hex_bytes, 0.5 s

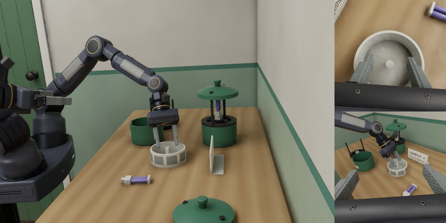R -327 211 967, 73 24 64, 65 2 -76, 110. L -34 457 1189, 10 85 -52, -98 0 -19, 56. Camera 526, -2 27 96, 100 8 0

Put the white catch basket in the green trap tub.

8008008008008008000007587F79148008008007D8
